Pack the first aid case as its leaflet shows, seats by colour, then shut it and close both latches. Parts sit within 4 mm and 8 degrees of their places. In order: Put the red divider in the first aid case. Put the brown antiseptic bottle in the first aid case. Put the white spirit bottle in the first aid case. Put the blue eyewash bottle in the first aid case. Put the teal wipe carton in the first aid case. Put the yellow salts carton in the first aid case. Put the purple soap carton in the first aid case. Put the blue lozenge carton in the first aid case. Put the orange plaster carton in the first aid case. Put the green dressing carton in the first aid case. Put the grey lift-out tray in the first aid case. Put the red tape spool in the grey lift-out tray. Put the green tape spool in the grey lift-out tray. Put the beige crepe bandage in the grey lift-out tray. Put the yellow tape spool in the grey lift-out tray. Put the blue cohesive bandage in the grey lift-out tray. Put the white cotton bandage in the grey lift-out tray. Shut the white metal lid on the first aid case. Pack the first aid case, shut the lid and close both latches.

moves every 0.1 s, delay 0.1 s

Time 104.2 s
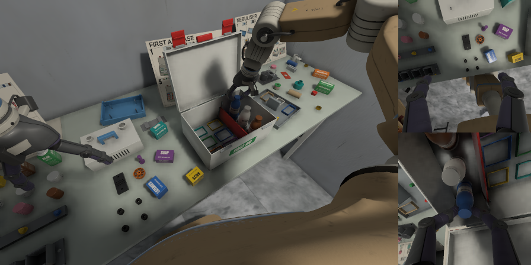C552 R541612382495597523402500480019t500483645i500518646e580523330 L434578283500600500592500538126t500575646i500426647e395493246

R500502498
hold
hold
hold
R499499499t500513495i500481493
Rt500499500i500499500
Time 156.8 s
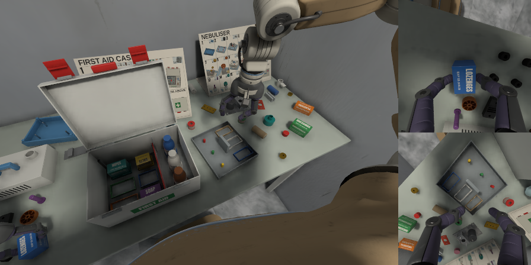C552 R535599343500600500405500530046t500493645i500556647e582510325 L384633255499600500424500435038t500527646i500473646e364535214

hold
Lt500484495
hold
hold
L501483499
L501467499
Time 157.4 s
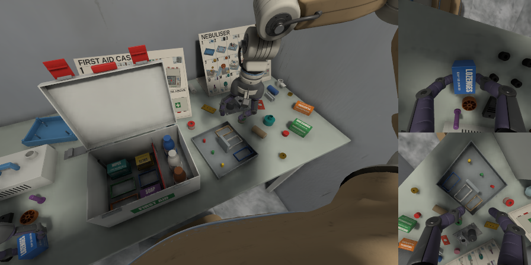C552 R535599343500600500405500530046t500493645i500556647e583510325 L384631255499600500424500435036t500526645i500474646e364535213

L501456499500504501500
L501454499500509501500
L501455499500514500500e504478496
L501457499499518500500e504472496
L502458500499520500500e506471499
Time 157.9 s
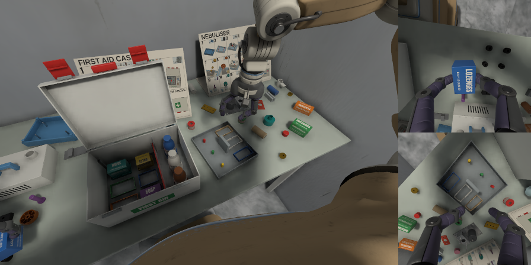C552 R535599343500600500405500530046t500493645i500556647e582510326 L384608255499600502413500451036t500526645i500474646e364524207

L505459502499520500500e507471501
L512463507499520500500e509470509
L519470512499520500500e512468517
L527480518499520500500e513470526
L531489521500519499500e514478532
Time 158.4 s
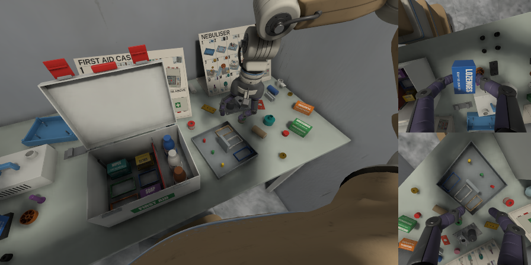C552 R535599344500600500405500530046t500493645i500556647e582510326 L391592260499600501401499486036t500526645i500474646e370509213

L533495521500519499500
L534498521500520499500
L535499521500520499500
L535499522500520499500
L533499522501519500500
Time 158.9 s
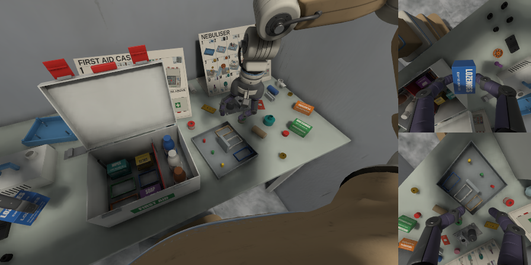C552 R535599343500600500405500530046t500493645i500556647e582510325 L409591272500600500403500522036t500526645i500474646e378502231

L533499522501519500500
L534499522501520499500
L533499522501519499500
L532498521501519499500
L533498522501520499500
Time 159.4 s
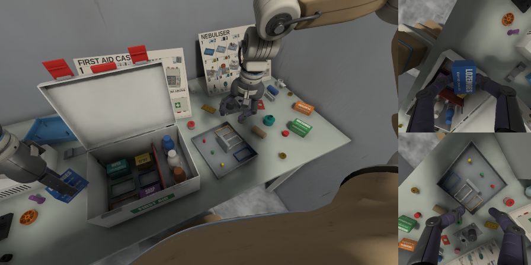C552 R535599343500600500405500530046t500493645i500556647e582510325 L426591284500600501416500555036t500526645i500474646e390500248

L533499522501520500500
L533499521501519500500
L533499521501519500500
L533500521501520499500e533499520
L531504520501519499500
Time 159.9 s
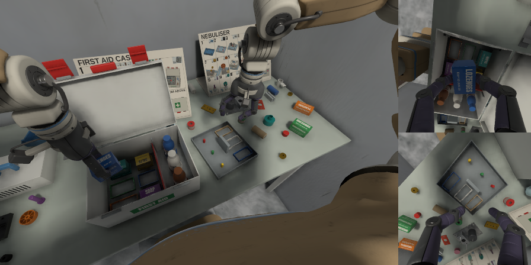C552 R535599343500600500405500530046t500493645i500556647e582510325 L444591296501600501442500581036t500526645i500474646e406500260

L529510520501518500500
L522525515501514500500
L516539510501509500500
L507548504
L501552500
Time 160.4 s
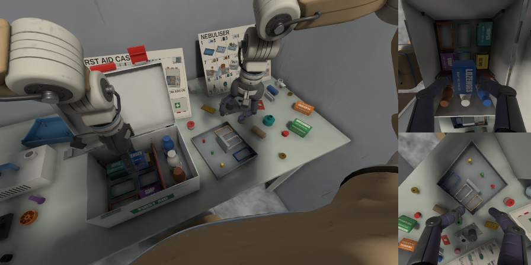C552 R535599343500600500405500530046t500493645i500556647e582510325 L454607304501600501461500592036t500526645i500474646e418510271

R499498498 L498548498
L498540498
L499531498
L499523498
L499512498
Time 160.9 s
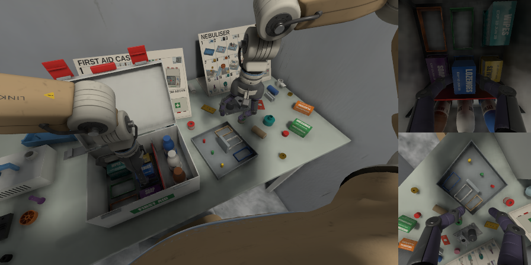C552 R535599343500600500405500530046t500493645i500556647e582510325 L454627304501600501460500592036t500526645i500474646e419524276

hold
hold
hold
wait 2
L498498498
hold
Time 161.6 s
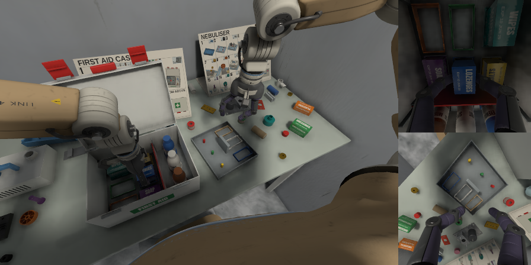C552 R535599343500600500405500530046t500493645i500556647e582510325 L454629304501600501460499592036t500526645i500474646e419525276

hold
hold
L499500498500500499500
L498501498
L498502498501501499500e500501500
L499502498e501500500
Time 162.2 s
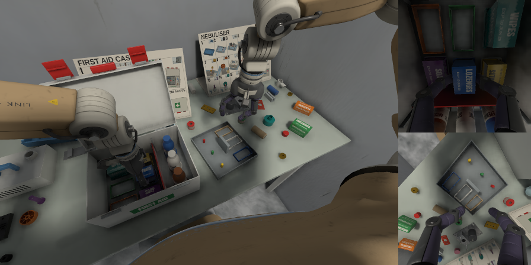C552 R535599343500600500405500530046t500493645i500556647e582510325 L454629304502600501460500592036t500526645i500474646e418525275

L499503498
L500504498
L500504499
L499504499
hold
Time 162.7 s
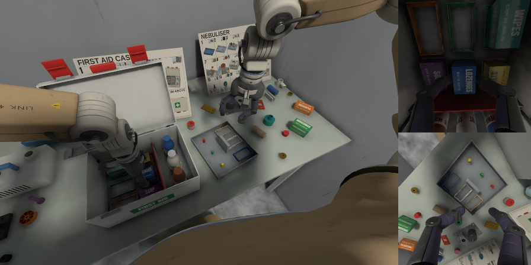C552 R535599343500600500405500530046t500493645i500556647e582510325 L454631304502600502461499592036t500526645i500474646e418527276

hold
hold
Lt500492498i500511497
Lt500499500i500501500
Lt500502500i500498500
Lt500504500i500496500
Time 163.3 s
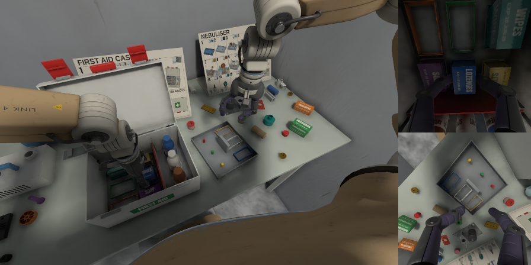C552 R535599343500600500405500530046t500493645i500556647e582510325 L454632304502600502461499592038t500527646i500472646e418527276

Lt500504500i500496500
hold
Lt500503500
hold
Li500499500
Lt500501500
L500499498
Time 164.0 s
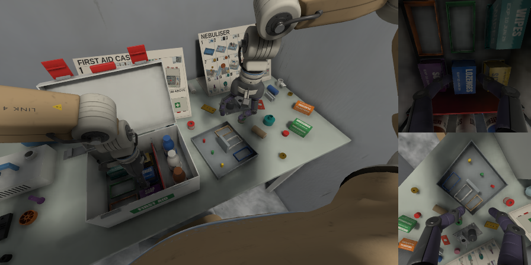C552 R535599343500600500405500530046t500493645i500556647e582510325 L454632304502600502461499592049t500533646i500468646e418527276

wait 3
R508498502500492498500t500485502i500482500 L499485499
R516498506500485497500t500466501i500488500 L499470499
R518498508500483496500 L499457498
R518498508500482495500t500477499 L499451498
R517497508500482495500 L497448498
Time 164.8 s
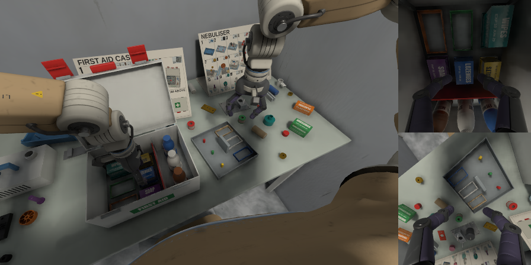C552 R541599346504600500401504510065t500462647i500544647e583509324 L453618304502600503461498592049t500533646i500468646e416516272

R517497508500482495500 L492449495e493465484
R518497508499482495500 L478460490e484471481
R518497508499481495500 L465472484499500501500
R517498508499482495500 L456487481498500501500
R518497508499482495500 L455497480498500501500
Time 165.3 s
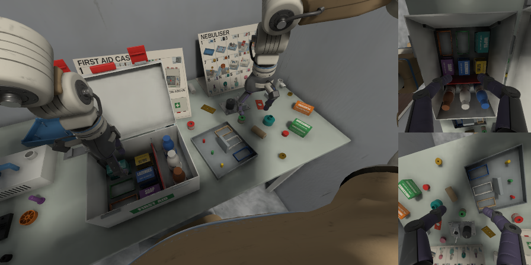C552 R551598352513599501404512476071t500456646i500544647e584508324 L443598299502600502461498592049t500533646i500468646e405503262

R518497508498482495500 L461502483
R518497508498482495500e495495499 L470502486499500501500
R518498509497482495500 L483500491
R518497509497482495500 L494499496
R519497508497482495500
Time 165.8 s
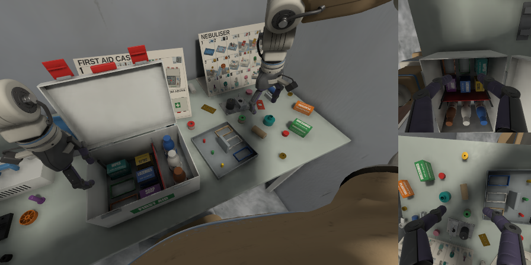C552 R561598357520598502418518446071t500456646i500544647e583506323 L428599293501600501461500592049t500533646i500468646e396503256

R518497508497482495500
R518498509497482494500
R517498508497484494500
R510498503498490497500
R503498500499496499500
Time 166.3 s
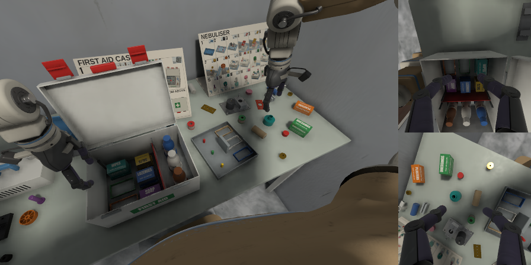C552 R571597362528596503440520422071t500456646i500544647e582506323 L428599293501600501461500592049t500533646i500468646e396503256

hold
hold
B500499500
B500493500
B500482500
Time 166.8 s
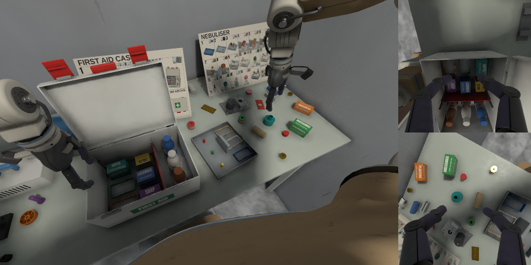C552 R571597362529596503442520421071t500456646i500544647e583506323 L428599293501600501461500592049t500533646i500468646e397503256

B501469501
B501458502
B501448502
B501441501
B501437501
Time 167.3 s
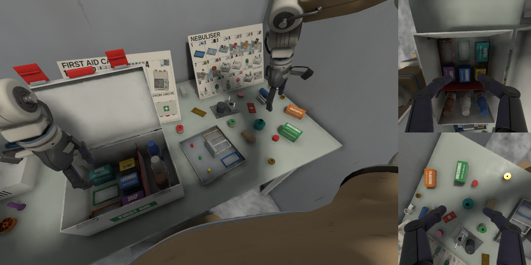C552 R571597362529596503441520421071t500456646i500544647e586506325 L428599293501600501461500592049t500533646i500468646e399503257

B501437502
B501438502
B501443501
B501453501
B501464501
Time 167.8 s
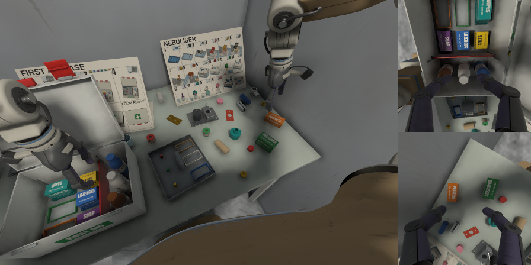C552 R570598362528596503441520421071t500456646i500544647e583506323 L427599293500600500461500592049t500533646i500468646e396503256

L496500497500500500500 B500475501
B500489500
L498499497
hold
hold
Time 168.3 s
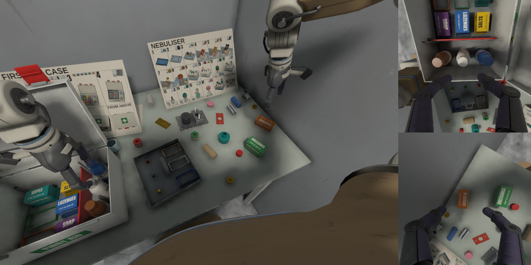C552 R570597362529596503442520421071t500456646i500544647e581506323 L427599293500600500461500592049t500533646i500468646e395503255

hold
hold
hold
hold
R503511500
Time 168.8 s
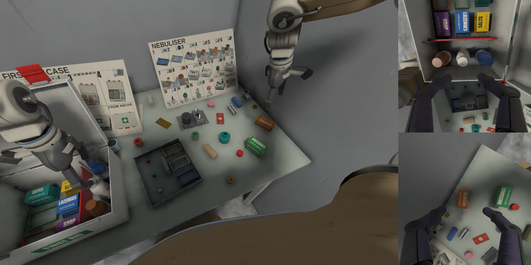C552 R571597362528596503442520421071t500456646i500544647e582506323 L428599293500600500461500592049t500533646i500468646e396503256

R506526503
R505541503e501532513
R502549500e502541514
R501549498e499540512
R500542498e498537509
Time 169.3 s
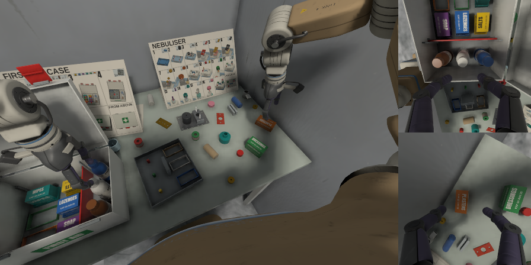C552 R573616363529596502441520421071t500456646i500544647e583521329 L428599293500600500461500592049t500533646i500468646e396503256

R499525498
R500508498
hold
hold
hold
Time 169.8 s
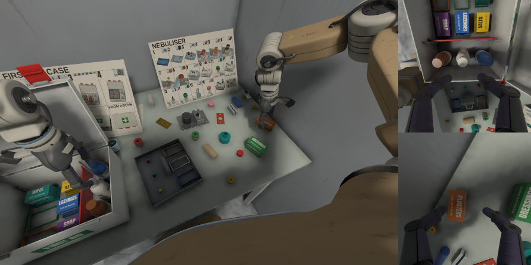C552 R573626364529596503442520421071t500456646i500544647e583527330 L428599293500600500461500592049t500533646i500468646e396503256

hold
hold
R499498499
hold
R500498499
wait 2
Rt500491500i500486500
Rt500492500i500490502
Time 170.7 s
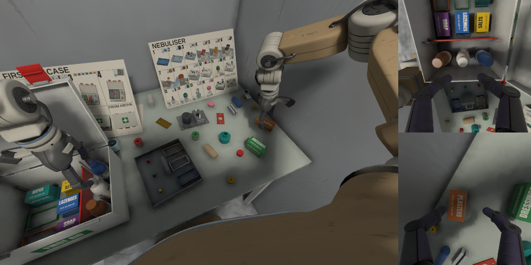C552 R573626364528596503442520421071t500456646i500544647e583527330 L428599293500600500461500592049t500533646i500468646e396503256

Rt500493500i500490502
Rt500496500i500490501
Rt500496500i500489500
Ri500488499
Rt500497500i500488499
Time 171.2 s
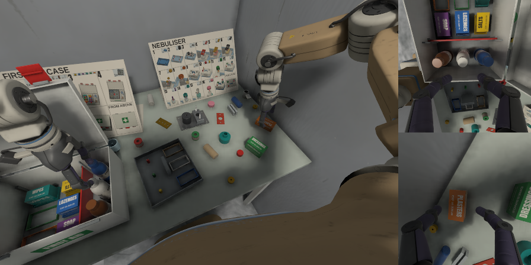C552 R573625364528596503441520421064t500445646i500526648e583527330 L428599293500600500461500592049t500533646i500468646e396503256

Rt500497501i500488499
Ri500489498
Rt500497500i500488498
Rt500496500
Rt500496500i500495499
